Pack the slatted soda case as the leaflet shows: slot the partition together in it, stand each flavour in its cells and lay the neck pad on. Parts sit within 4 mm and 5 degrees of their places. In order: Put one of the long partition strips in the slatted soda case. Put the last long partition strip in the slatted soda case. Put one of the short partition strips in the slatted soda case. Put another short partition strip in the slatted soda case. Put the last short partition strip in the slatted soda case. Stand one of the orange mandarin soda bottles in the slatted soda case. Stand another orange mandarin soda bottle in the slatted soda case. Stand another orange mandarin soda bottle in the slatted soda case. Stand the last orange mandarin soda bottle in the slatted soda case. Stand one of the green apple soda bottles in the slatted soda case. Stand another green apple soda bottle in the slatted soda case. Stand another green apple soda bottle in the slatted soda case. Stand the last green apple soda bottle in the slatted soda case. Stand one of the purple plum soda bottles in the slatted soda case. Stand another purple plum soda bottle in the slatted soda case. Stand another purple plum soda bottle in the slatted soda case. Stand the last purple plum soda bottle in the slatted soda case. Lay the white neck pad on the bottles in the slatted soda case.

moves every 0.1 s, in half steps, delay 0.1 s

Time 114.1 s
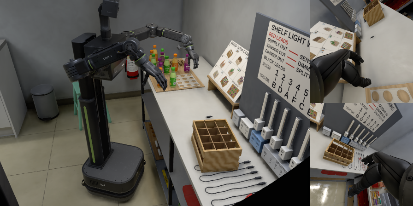C532 R504639525500600500597500477081t513490603i518589604m503590605r489590602l476588586e413626532 L561700719500600500440500580050t513492604i520430605m506429605r492466555l482467550e482648770

B455532582
B456531579
B459530575
B462528570
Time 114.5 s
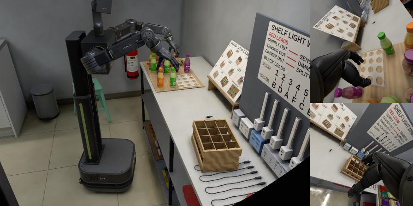C532 R517639567500600500600500500081t513490603i518589604m503590605r489590602l476588586e427626553 L528699769500600500423500564050t513492604i520430605m506429605r492466555l482467550e439648801

B465526564
B469524557
B473521550
B478517542
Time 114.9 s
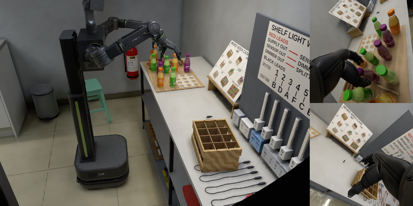C532 R520638600500600500599500517081t513490603i518589604m503590605r489590602l476588586e434626571 L496699801500600500414500550050t513492604i520430605m506429605r492466555l482467550e404648816

B482514533
B487510524
B492506515
hold
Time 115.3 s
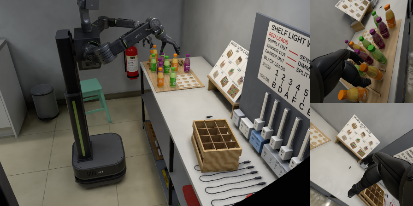C532 R520638614500600500597500524081t513490603i518589604m503590605r489590602l476588586e436626579 L480699813500600500410500543050t513492604i520430605m506429605r492466555l482467550e387648821

hold
hold
hold
hold
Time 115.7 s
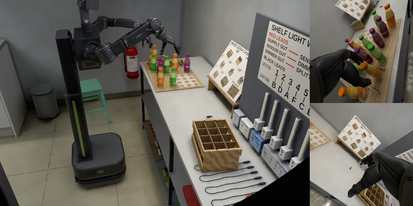C532 R521639614500600500597500524081t513490603i518589604m503590605r489590602l476588586e436626579 L481699812499600500410499543050t513492604i520430605m506429605r492466555l482467550e387648821

hold
hold
hold
L504500498t500499500i500501500
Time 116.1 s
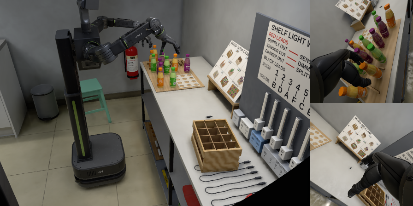C532 R520639614500600500597500524081t513490603i518589604m503590605r489590602l476588586e436626579 L480699812500600500410500543050t513492604i520430605m506429605r492466555l482467550e387648821

L524506496t500498500
L546516494t500493500i500503500m500503500r500500499l501500499
L559530494t500498500m500502500r500499500l501500500
L556540494t500497500r500499500
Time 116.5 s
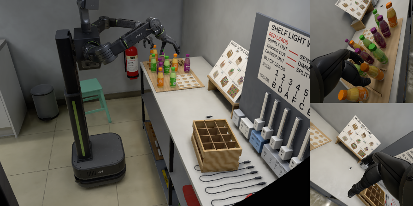C532 R520639614500600500597500524081t513490603i518589604m503590605r489590602l476588586e436626579 L487702812499600500410499544044t513488604i520432605m506431605r492466555l482467549e394649820

L537548496t500494500i500504500m500503500r500500499l500500499
L515548497t500501500i500501500m500502500r500501500l500500501
L501532498t500501500
Lr500500501l500500501
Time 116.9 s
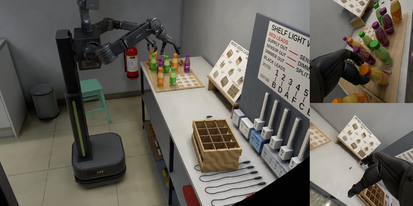C532 R520639614500600500597500524081t513490603i518589604m503590605r489590602l476588586e436626578 L492710811499600500410499544041t513487604i520434605m506433605r492467555l482467550e399652818

Li500499500
L498500499t500501500
hold
hold
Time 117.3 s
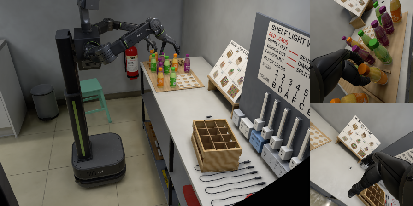C532 R520639614500600500597500524081t513490603i518589604m503590605r489590602l476588586e436626579 L492710811500600500410499543043t512488604i520433605m506433605r492466556l482467550e399652818

hold
Lt500495500i500505500m500505500
hold
Lt500495500i500505500m500505500
Lt500496500i500505500m500505500
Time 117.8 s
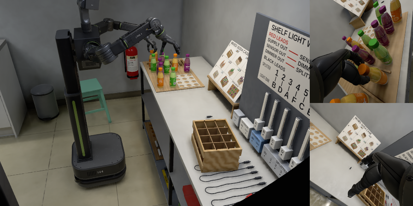C532 R520639614500600500597500524081t513490603i518589604m503590605r489590602l476588586e436626579 L492710811500600500410499543034t513484604i520438605m506437605r492466556l482467550e399652818

Lt500496500i500505500m500505500
Lt500496500i500505500m500505500
Lt500496500i500505500m500505500
Lt500501500i500499500m500505500
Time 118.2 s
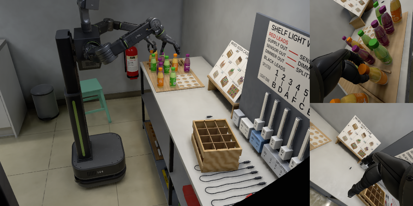C532 R520639614500600500597500524081t513490603i518589604m503590605r489590602l476588586e436626579 L492710811500600500410500543026t513481605i520442606m506444605r492466556l482467550e399652818

Lt500498500i500501500m500501500
Lt501492498i499503499m500502499r500500499l500500499
Lt501488498i499506499r500500497l501500498
Lt501491498i500504499
Lt500491498i500505499m499504498l501500498
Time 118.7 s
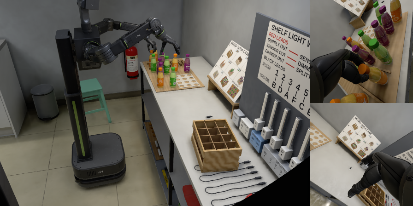C532 R520639614500600500597500524081t513490603i518589604m503590605r489590602l476588586e436626579 L492710811500600500410500543024t513480604i520442605m506443605r492466553l483467548e399652818

Lr500500498l500500498
Lr500500498
Lm500504499r500500498l500500498
hold
Lr500500498l501499498
L498488499
L498470499
